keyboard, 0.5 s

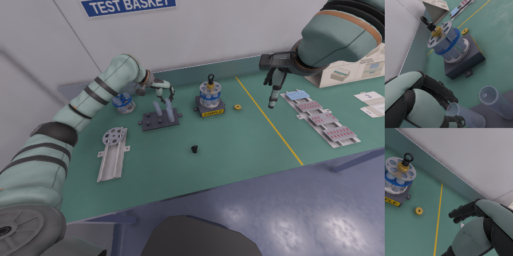R 198 234 290, 0 100 0, 25 0 97, 81, tips 13 -10 103, 18 89 104, 3 90 105. L -134 375 447, 0 100 0, -85 0 -53, 18, tips 12 -23 105, 19 -53 106, 4 -54 106. Base. Camera 464, -5 80 60, 100 6 0

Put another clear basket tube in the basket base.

L> a20 r64 w7 q1 x15
